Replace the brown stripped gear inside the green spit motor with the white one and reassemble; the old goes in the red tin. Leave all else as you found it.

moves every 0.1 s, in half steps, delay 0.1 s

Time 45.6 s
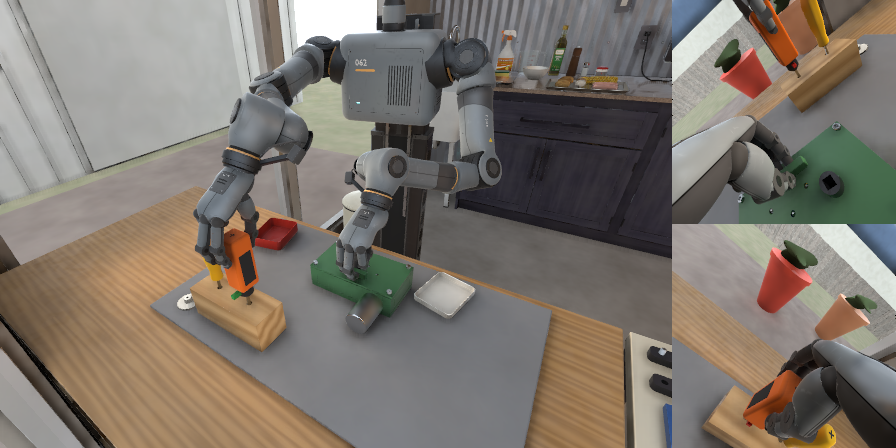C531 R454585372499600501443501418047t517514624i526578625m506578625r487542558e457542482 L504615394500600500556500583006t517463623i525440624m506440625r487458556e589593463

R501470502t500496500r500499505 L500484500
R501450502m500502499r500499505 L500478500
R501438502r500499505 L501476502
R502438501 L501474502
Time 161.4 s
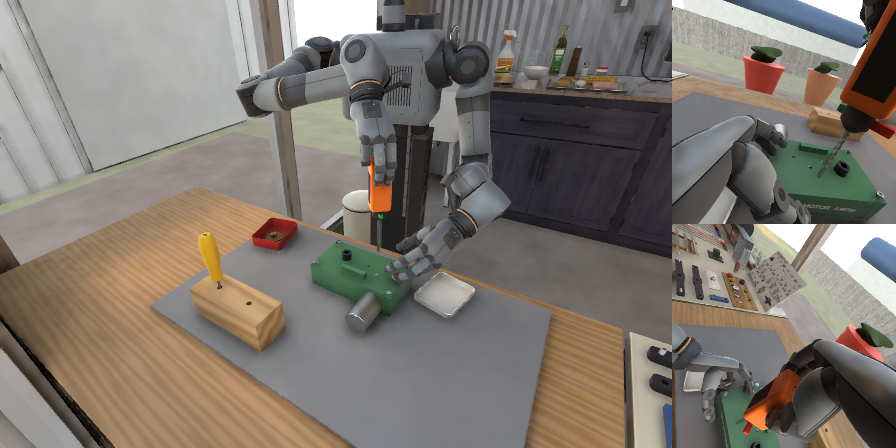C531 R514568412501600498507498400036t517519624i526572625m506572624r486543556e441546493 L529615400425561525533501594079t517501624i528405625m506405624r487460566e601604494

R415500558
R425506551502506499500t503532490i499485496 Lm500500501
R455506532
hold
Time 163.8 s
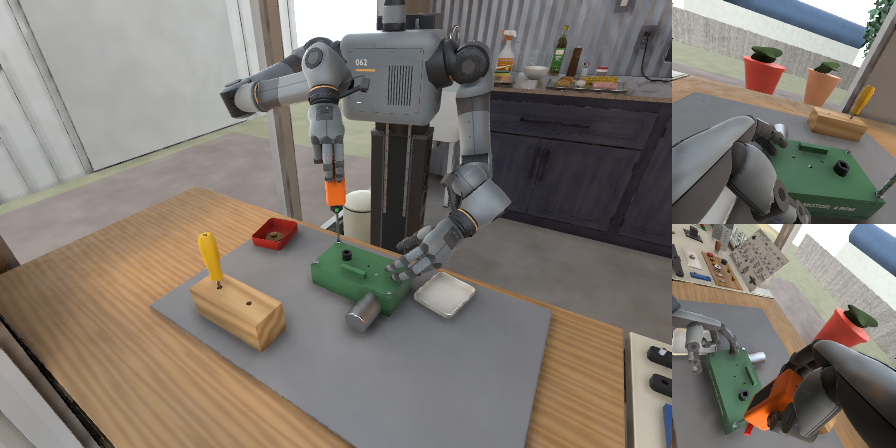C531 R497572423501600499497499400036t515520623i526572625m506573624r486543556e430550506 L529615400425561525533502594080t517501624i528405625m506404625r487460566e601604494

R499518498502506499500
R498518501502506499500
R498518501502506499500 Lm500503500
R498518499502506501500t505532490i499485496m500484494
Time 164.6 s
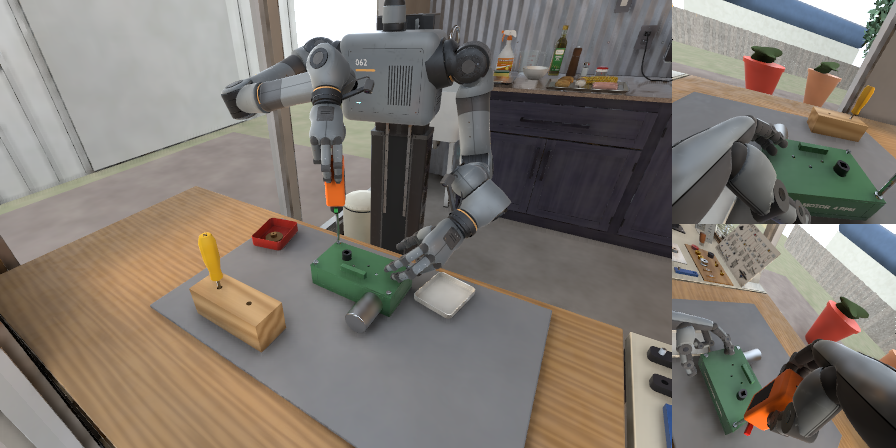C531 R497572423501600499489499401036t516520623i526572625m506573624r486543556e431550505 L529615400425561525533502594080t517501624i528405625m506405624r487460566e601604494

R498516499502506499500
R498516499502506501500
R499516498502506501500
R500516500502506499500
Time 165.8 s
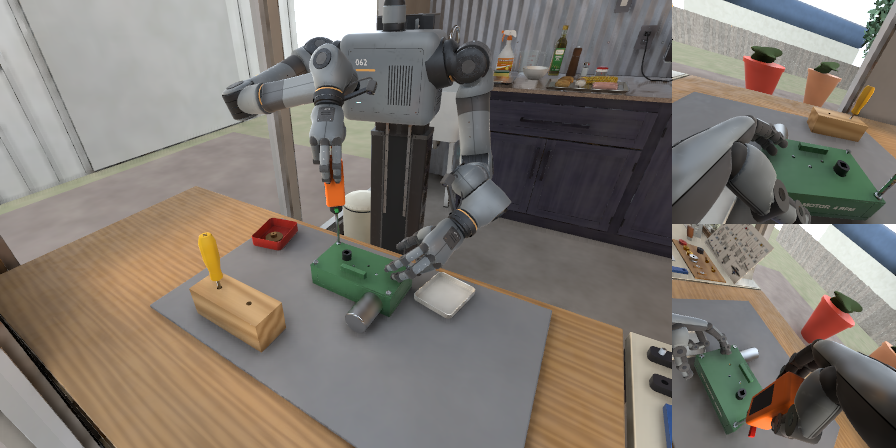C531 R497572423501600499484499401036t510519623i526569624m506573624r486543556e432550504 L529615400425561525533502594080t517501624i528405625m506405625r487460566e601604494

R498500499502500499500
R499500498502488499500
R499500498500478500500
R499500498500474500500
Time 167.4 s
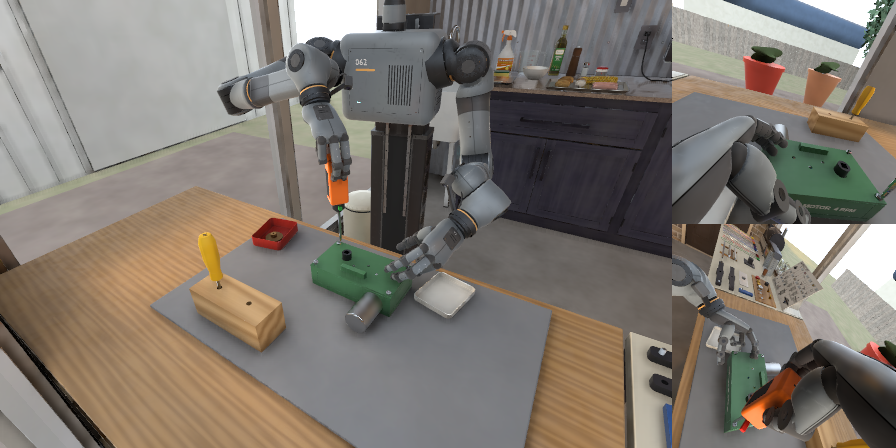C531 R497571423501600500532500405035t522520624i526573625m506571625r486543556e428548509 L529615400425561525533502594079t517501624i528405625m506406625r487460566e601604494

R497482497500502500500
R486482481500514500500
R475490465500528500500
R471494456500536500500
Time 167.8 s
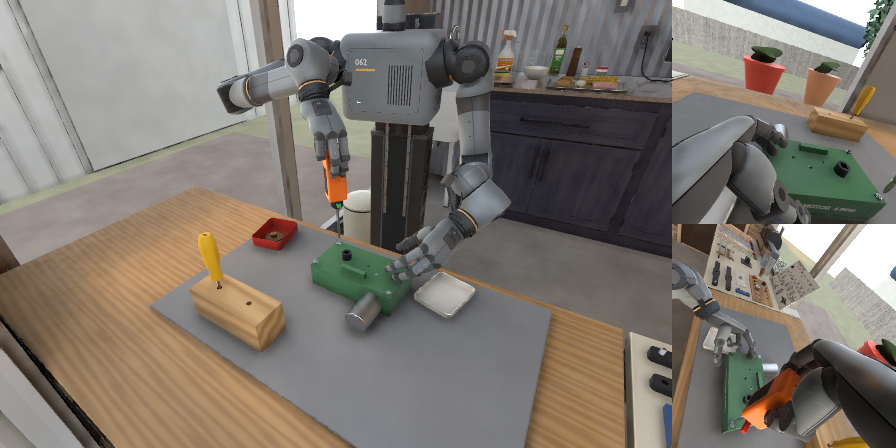C531 R495568421501600500525500403036t519520624i526573625m506572625r486543556e429547507 L529615400425561525533502594079t517501624i528405625m506405625r487460566e601604494

R471494456500538500500
R471494456500536500500
R471494456500536500500
R468500455500530500500t500531490i499483496
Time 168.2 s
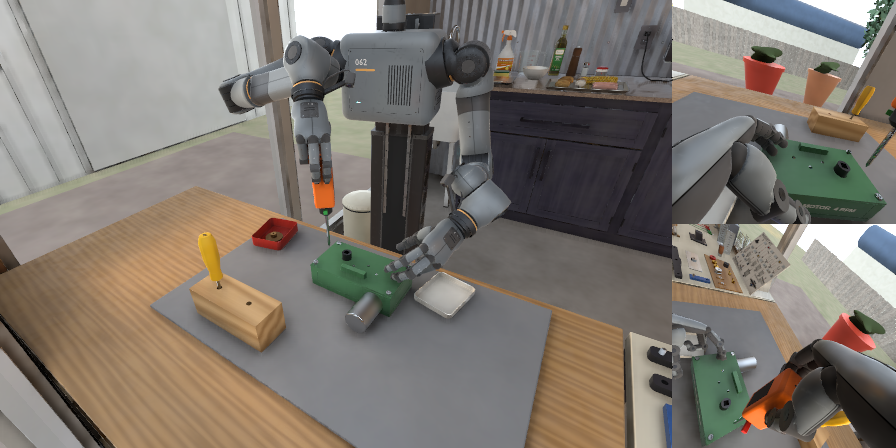C531 R489567411501600500498501400036t519520624i526573625m506572625r486543556e432545502 L529615400425561525533502594079t517501624i528405625m506405624r487460566e601604494

R468504455498522501500
R479506471
Ri499484496m499484494 Lm500500501
R500498500500500500500
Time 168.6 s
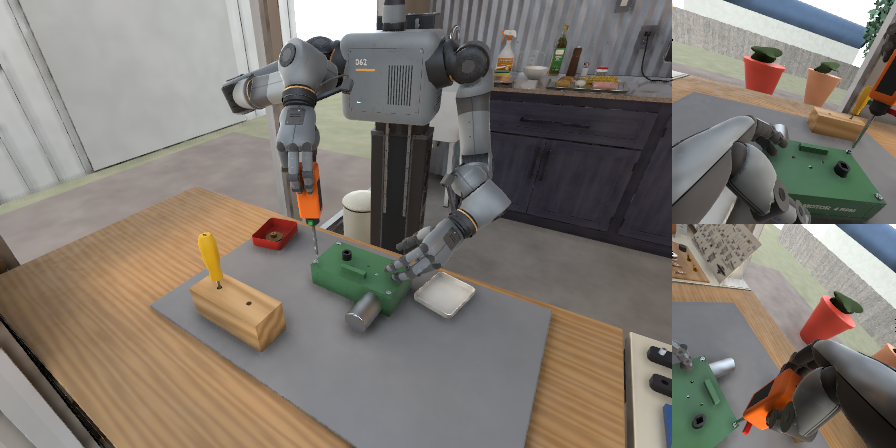C531 R483568404501600500485500401036t517521623i526573625m506573625r486543556e434545500 L529615400425561525533502594079t517501624i528405625m506406624r487460566e601604494

hold
hold
R502504499499500502500
R503510503495500506500
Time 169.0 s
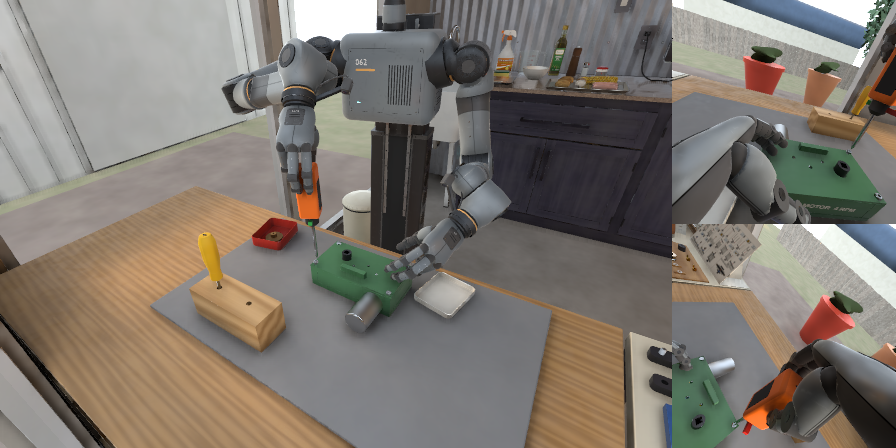C531 R484568404501600500485500401036t517521623i526573625m506573625r486543556e434545500 L529615400425561525533502594079t517501624i528405625m506405625r487460566e601604495

R501514504 Lm500500499
R498514501
R499516498
R501516498 Lm500500501
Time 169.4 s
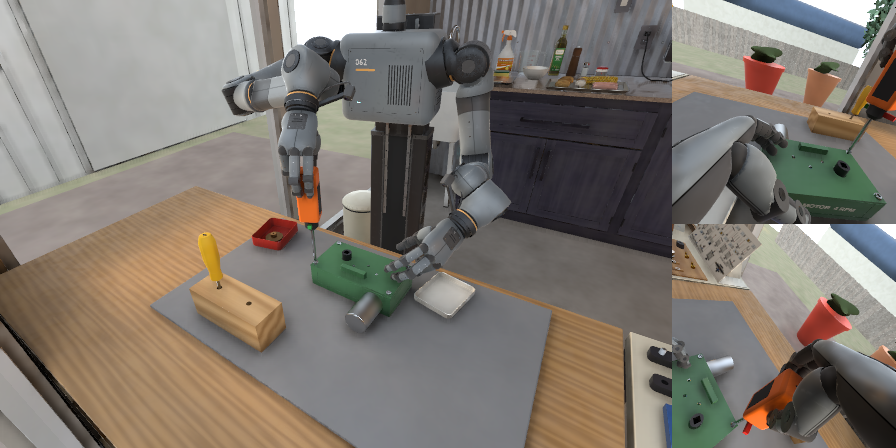C531 R483571405499600498485498401036t517521623i526573625m506573625r486543556e434547501 L529615400425561525533501594080t517501624i528405625m506405624r487460566e601604494

R502516499 L502506499
R500518500
hold
R498518499 Lm500502501
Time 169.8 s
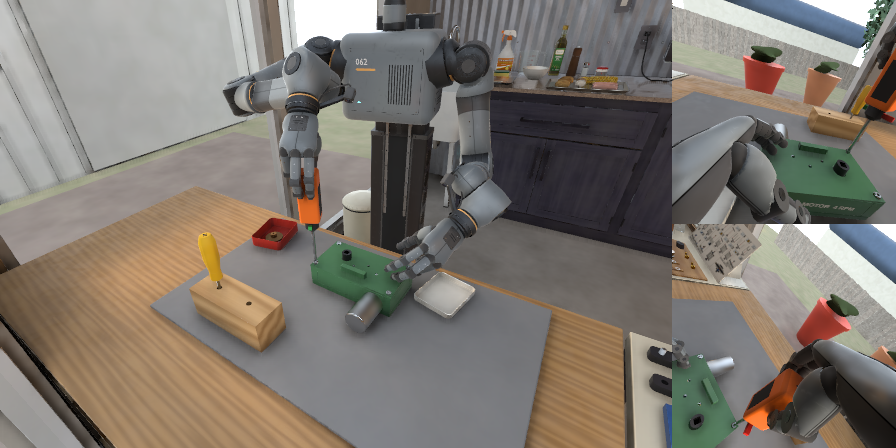C531 R484572405499600497485497401036t516520623i526572625m506573625r486543556e434547501 L529615400425561525533501594080t517501624i528405625m506404624r487460566e601604494

R498518499502504499500
R498518499502506499500
R499518498502506499500 Lm500502500
R499518498502506499500e498498501
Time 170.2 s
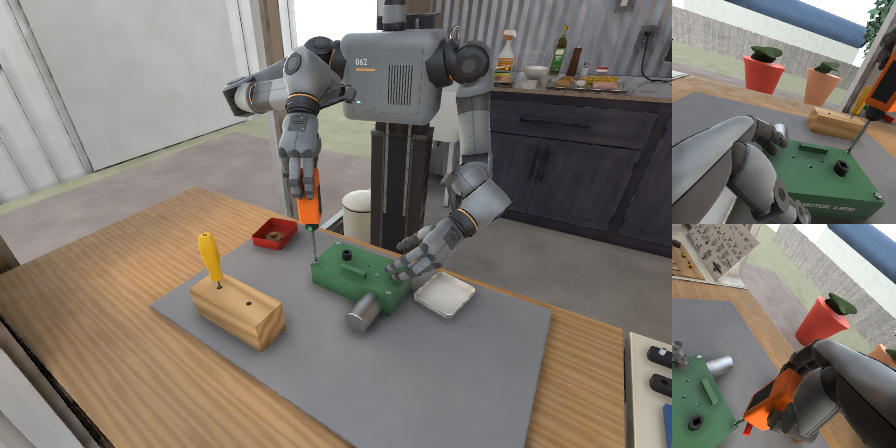C531 R484572405499600497482497402036t516520623i526572625m506573625r486543556e434548501 L529615400425561525533501594080t517501624i528405625m506404625r487460566e601604494

R498518499502506499500e498498501
R498518499502506501500t505531491i499485496
R498518499502506501500
R498518499502506499500
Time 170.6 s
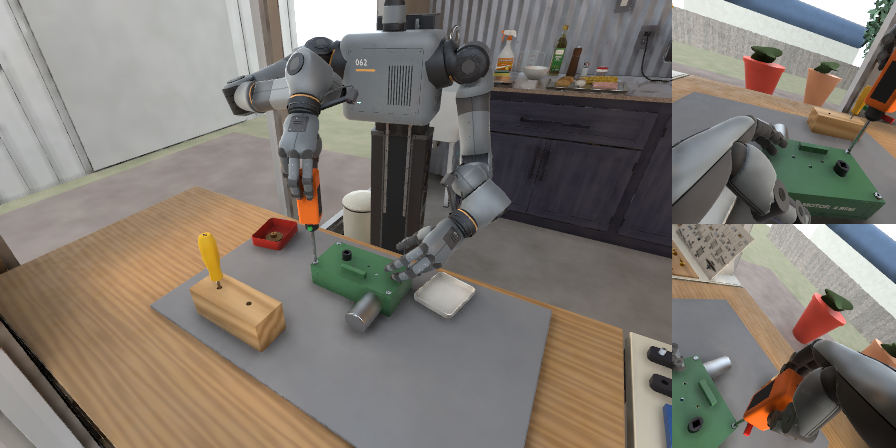C531 R484572405499600497478497403036t516520623i526572625m506573625r486543556e434547500 L529615400425561525533501594080t517501624i528405625m506404625r487460566e601604494

R498518499502506499500
R498518499502506499500 Lm500503500
R499518498502506499500
R498518499502506499500
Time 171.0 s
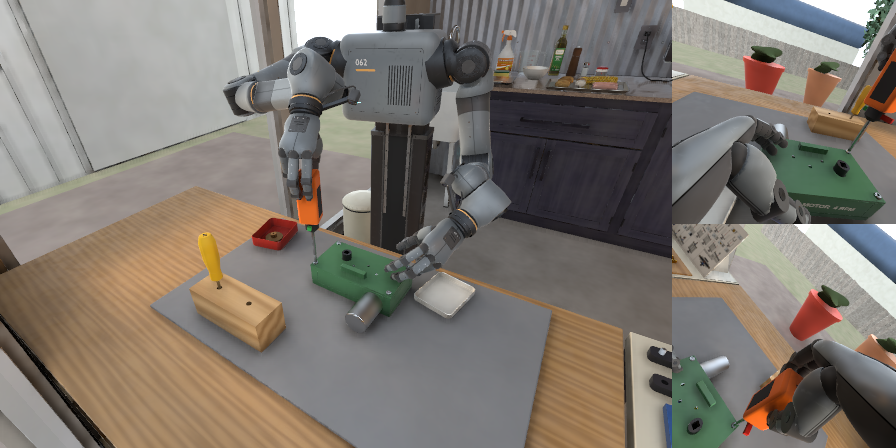C531 R484572405499600497474497403036t516520623i526572625m506573625r486543556e435547499 L529615400425561525533501594080t517501624i528405625m506404624r487460566e601604494

R498518499502506501500
R498518499502506501500
R498518499502506499500
R498518499502506499500
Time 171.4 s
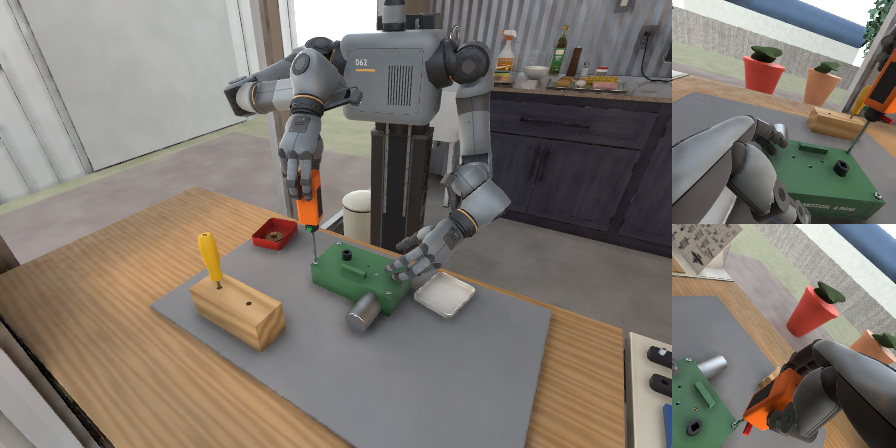C531 R484572405499600498470497404036t516520623i526572625m506573625r486543556e435547499 L529615400425561525533501594080t517501624i528405625m506404624r487460566e601604494

R498516499502506499500
R498516499502506499500 Lm500503501
R499516498502506499500
R499516498502506499500
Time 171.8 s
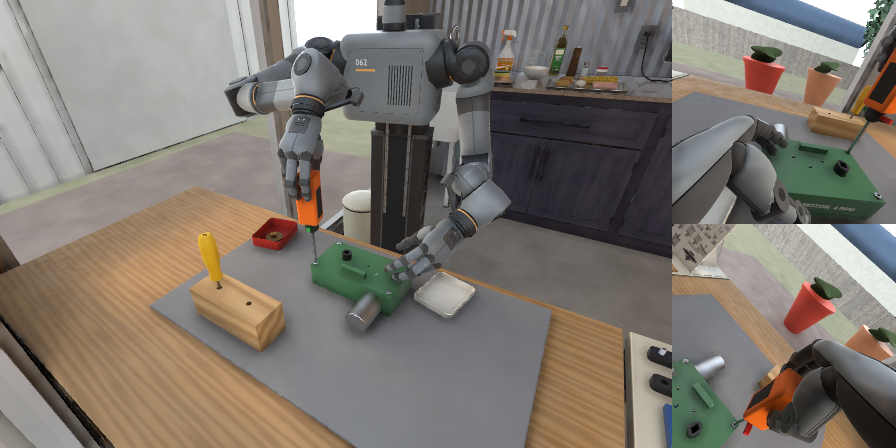C531 R484573405499600498466498406036t517520623i526572625m506573625r486543556e436547498 L529615400425561525533501594080t517501624i528405625m506405625r487460566e601604494

hold
Lm500503500
R496516499t513532491i500488497m499481493
Rt517532491i500489498
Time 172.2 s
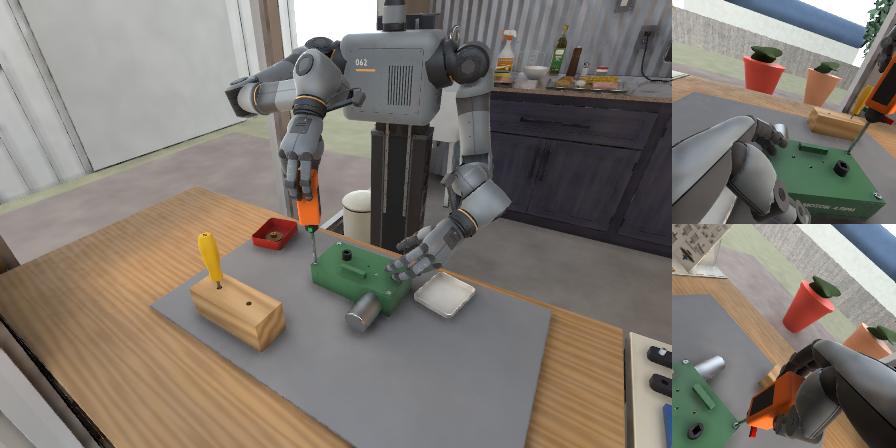C531 R484573405499600498466498406035t508520623i526569624m506575625r486543556e436547498 L529615400425561525533501594080t517501624i528405625m506405625r487460566e601604494

hold
hold
R496508499502504501500t518533490i500489497
R496500499502500501500 Lm500504500
R496500499502490499500
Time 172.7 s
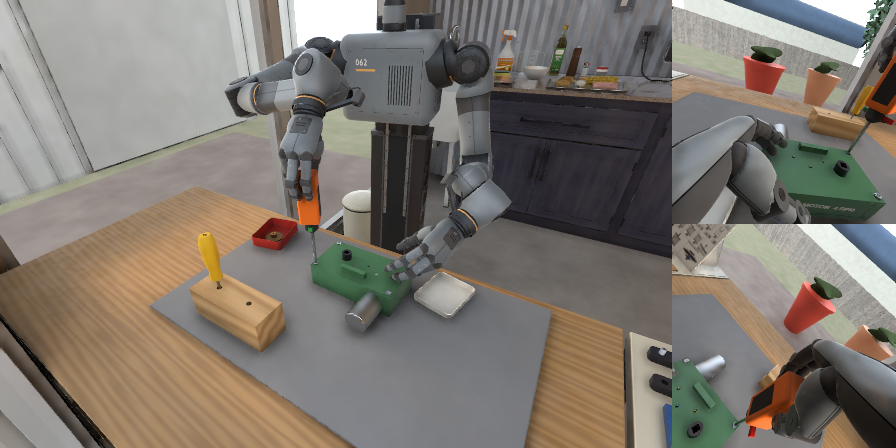C531 R484572405499600499470498405036t511520623i526570624m506574624r486543556e436547498 L529615400425561525533501594079t517501624i528405625m506405624r487460566e601604494

R498500499500480500500t518533490m499481494
R498500501500474500500
R499500498500472500500
R501502498499470498500i499486497m499483494
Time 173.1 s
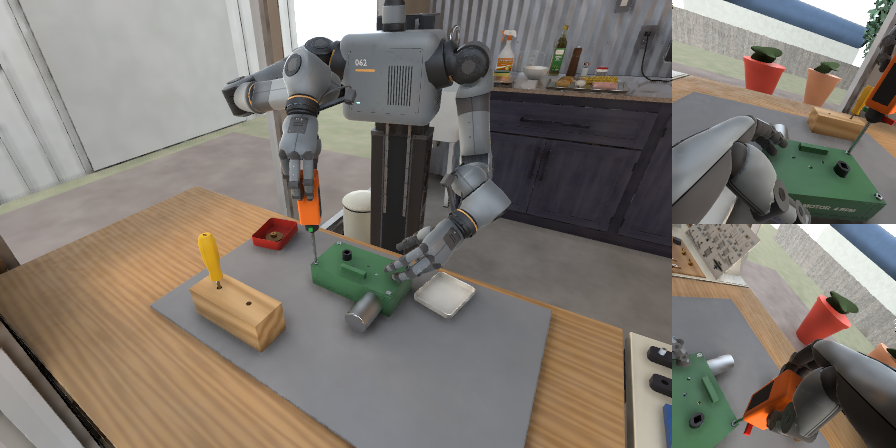C531 R484572405499600498492498400036t519519624i526572624m506572624r486543556e433547501 L529615400425561525533501594079t517501624i528405625m506406624r487460566e601604494

R501502498499470498500 Lm500502501
R502502499498470501500t507533490m499485495
R502500499498472501500t504532490i499484496m499486495
R500496500500484500500
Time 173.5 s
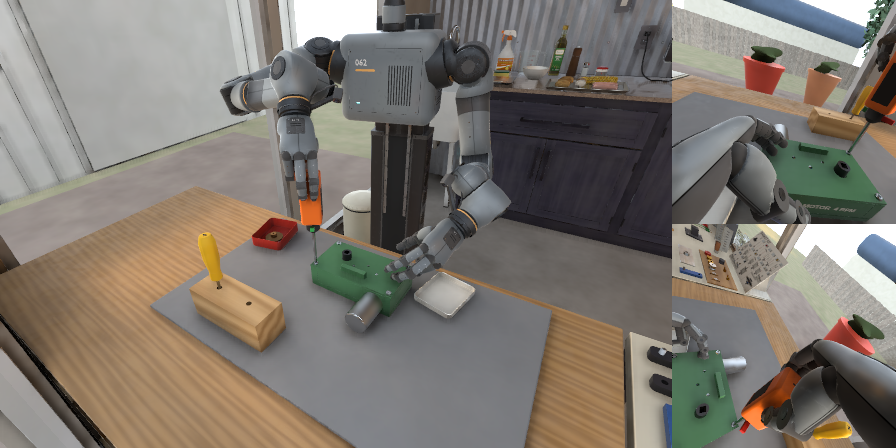C531 R484572405499600497513498401035t525520624i526573625m506570624r486543556e431547504 L529615400425561525533501594079t517501624i528405625m506405625r487460566e601604494

R499490498t499532490i499483496m499487495 Lm500502500
hold
hold
Rt499532490i499483496m499486495 Lm500501500
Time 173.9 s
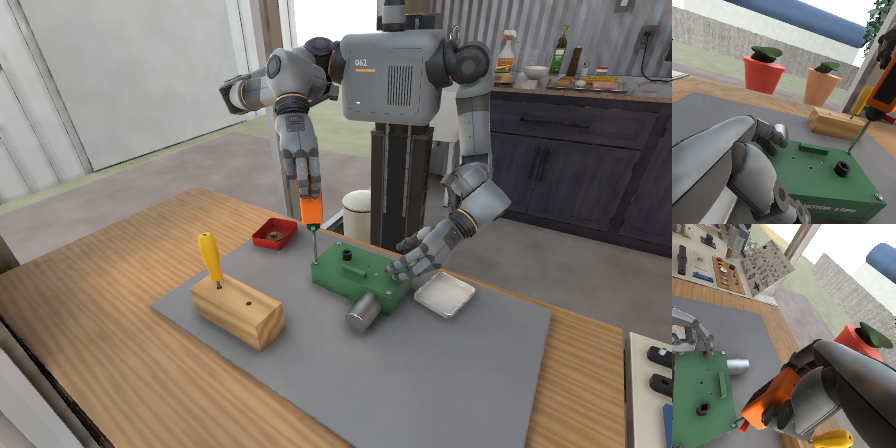C531 R484571405500600498514498401035t523520624i526573625m506571624r486543556e431546503 L529615400425561525533502594079t517501624i528405625m506406625r487460566e601604494

hold
R500496500 L502502501
R500488500t499531490i499484496m499486494 L502478501
R500482500500502500500e498486499 L500450500
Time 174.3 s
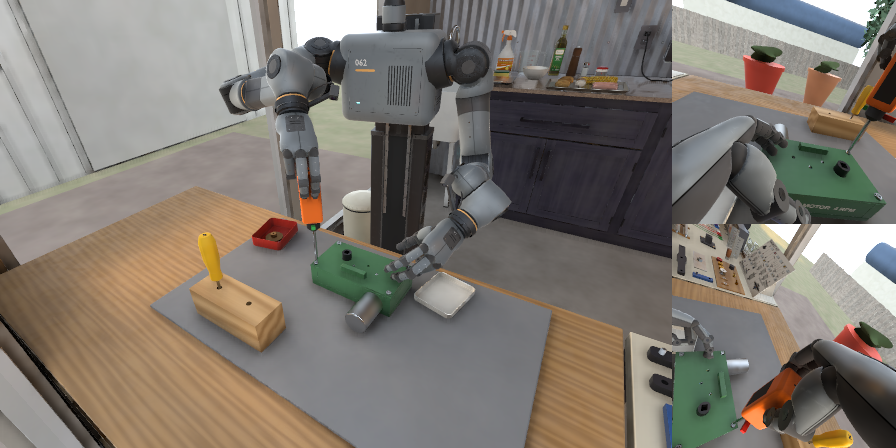C531 R484571405500600498514498401035t521520624i526573625m506572625r486543556e431546503 L529613400425561526533500594079t517501624i528405625m506406625r487460566e601604494

R500482500500512500500e499484496 L483434499503500503500m500499500
R499488502500524500500 L462438498504500507500
R499494502500532500500 L439444499503500510500e494494464
R500494500500532500500 L426446496503500512500e489492462
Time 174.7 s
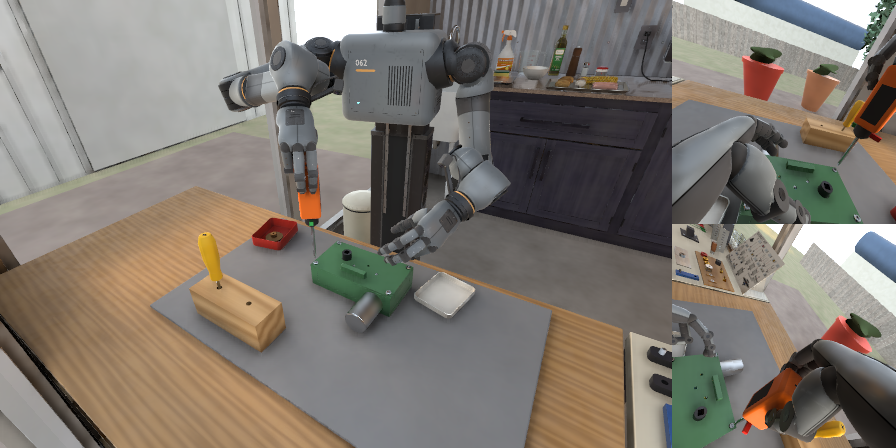C531 R484568405500600498499498400036t519520623i526573625m506573625r486543556e432544502 L521600400423557527533500594079t517501624i528405625m506405625r487460566e599603488

R499492498500532500500 L422446496504500513500e472492462
R500492500500532500500 L426450496504500513500e469492465
R501494502500532500500 L454470499502500508500e481496478
R501494502501530502500 L484490501501500504500e494500493
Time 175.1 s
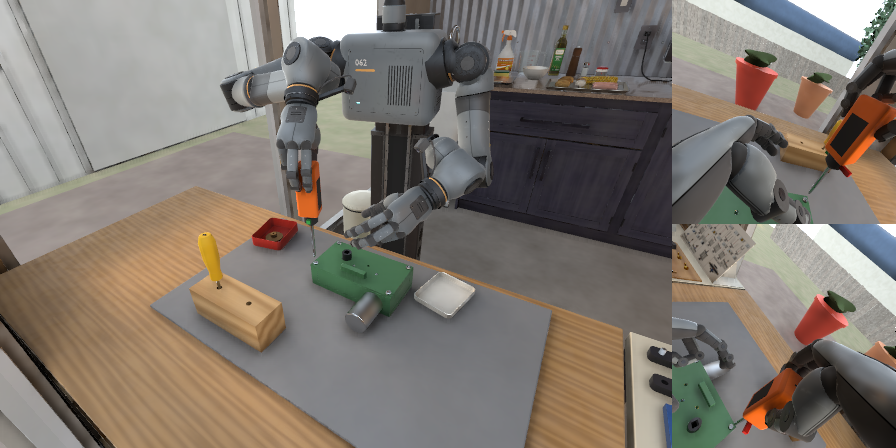C531 R483567405500600498475498403036t519520623i526573625m506573625r486543556e434544499 L507591399418550529533500594079t517501624i528405625m506405625r487460566e595602481

R501494502501518502500t501531491i500484496m499484494
hold
hold
R498498501
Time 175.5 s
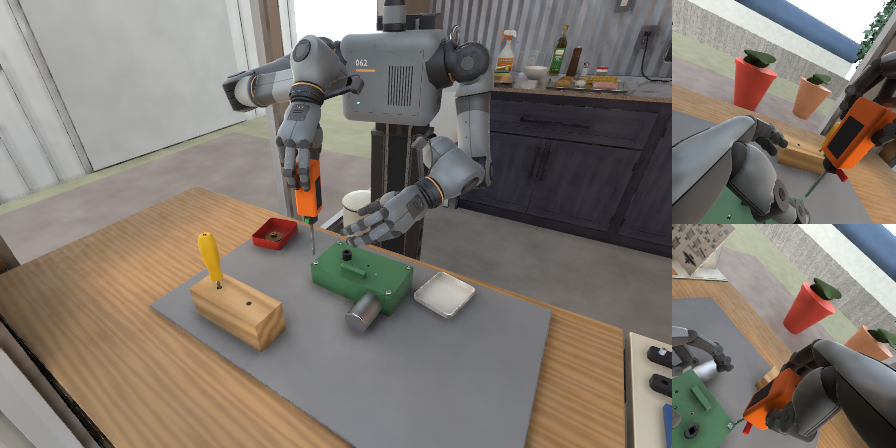C531 R484567405499600499468498405036t517520624i526572625m506573625r486543556e435543498 L507590399418550529533500594079t517501624i528405625m506405625r487460566e595602481

L494498502
L471492506500498500500e490498495
L443486512e491494484
L430486516499498502500e482494482
